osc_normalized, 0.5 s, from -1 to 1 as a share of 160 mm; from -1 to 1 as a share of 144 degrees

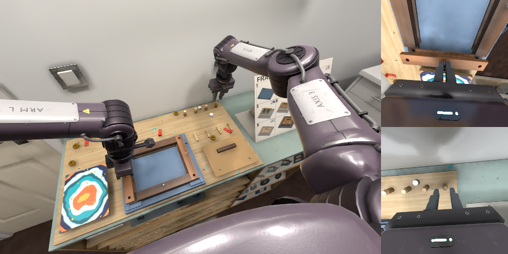R 672 -378 81, 14 0 -99, 1 -100 0, 26. L 425 112 89, 6 23 -97, -100 -2 -6, 5. Base. Camera 129 -28 632, 58 -22 -78, -35 -94 0

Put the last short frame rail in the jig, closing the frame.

[0.000, -0.003, -0.001, 0.000, 0.000, 0.000, 0.54, 0.017, -0.034, -0.073, 0.032, 0.021, 0.001, 1.00, 0.000, 0.000, 0.000]
